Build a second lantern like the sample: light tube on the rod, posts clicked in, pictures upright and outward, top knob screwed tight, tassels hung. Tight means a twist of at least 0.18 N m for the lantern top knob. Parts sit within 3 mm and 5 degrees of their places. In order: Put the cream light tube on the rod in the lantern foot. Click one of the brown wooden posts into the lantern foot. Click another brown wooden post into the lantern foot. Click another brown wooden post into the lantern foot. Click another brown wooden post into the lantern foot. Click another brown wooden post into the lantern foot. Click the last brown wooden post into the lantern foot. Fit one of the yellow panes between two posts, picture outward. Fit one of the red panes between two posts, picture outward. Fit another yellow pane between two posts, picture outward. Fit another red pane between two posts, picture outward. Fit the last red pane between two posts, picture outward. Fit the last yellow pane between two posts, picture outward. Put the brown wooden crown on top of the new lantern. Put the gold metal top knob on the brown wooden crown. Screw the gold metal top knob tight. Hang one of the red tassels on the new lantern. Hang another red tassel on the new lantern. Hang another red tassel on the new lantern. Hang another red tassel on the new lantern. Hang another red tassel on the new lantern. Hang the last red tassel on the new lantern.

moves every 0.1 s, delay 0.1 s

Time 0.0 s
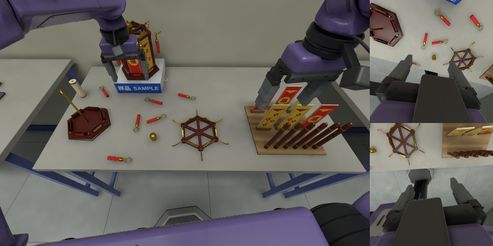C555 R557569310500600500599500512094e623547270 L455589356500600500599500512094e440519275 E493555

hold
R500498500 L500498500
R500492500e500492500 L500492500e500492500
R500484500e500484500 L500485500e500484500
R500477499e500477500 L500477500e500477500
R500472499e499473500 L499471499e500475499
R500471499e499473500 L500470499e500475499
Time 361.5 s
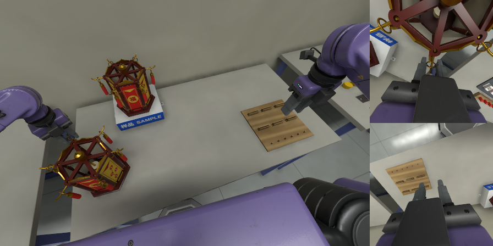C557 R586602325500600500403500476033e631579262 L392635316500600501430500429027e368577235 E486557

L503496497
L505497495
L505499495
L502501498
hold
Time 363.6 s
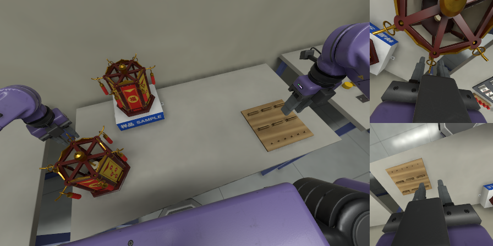C557 R586602325500600500403500476033e632579261 L393632314500600501433500426037e368576234 E486557

L482467518e502494514
L475466526e505495521
L471467529e506495524
L472469529
L477475523
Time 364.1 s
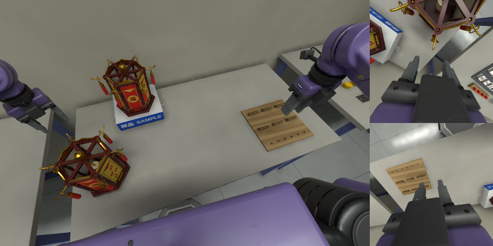C557 R586602325500600500403500476033e631579262 L384617323500600500433500426060e370573241 E486557

L484481517
L491490509
hold
hold
hold
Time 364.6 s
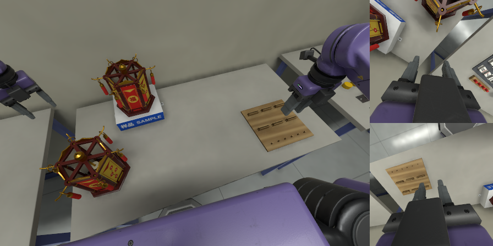C557 R586602325500600500403500476033e631579261 L377609330500600500433500426060e372571248 E486557

hold
hold
hold
hold
hold
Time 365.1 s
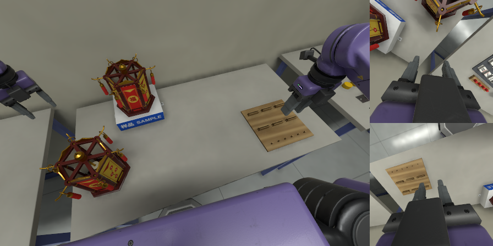C557 R586602325500600500403500476033e631579261 L377609330500600500433500426060e372571248 E486557

hold
hold
hold
hold
hold
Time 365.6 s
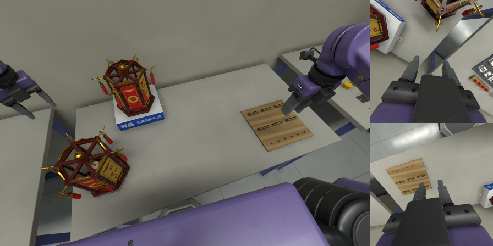C557 R586602325500600500403500476033e631579261 L377609330500600500433500426060e372571248 E486557

done
